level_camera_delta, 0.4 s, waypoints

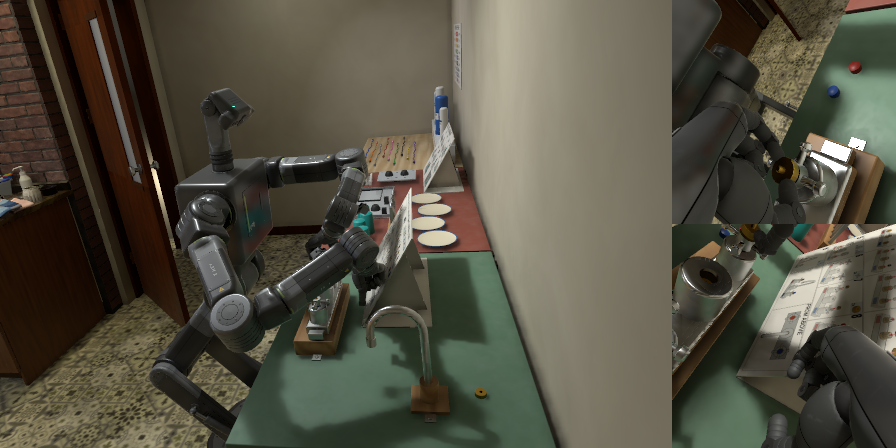R 6 623 1046, 0 100 0, 17 0 99, 23, tips 16 21 107, 16 73 108, 6 44 74, -10 40 66, -21 39 60. L -92 611 1229, 0 100 -1, 69 -1 -73, 10, tips 18 -29 106, 18 -64 108, 7 -45 63, -10 -43 56, -22 -42 51. Base. Camera 747, -4 36 93, 99 11 0

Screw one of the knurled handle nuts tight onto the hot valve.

R500500500500500500501t500499500i500500500m500500500r500500500l500500500 L499501502501602499490t499494498i502511495m500500500r500500500l501501501 B500500500
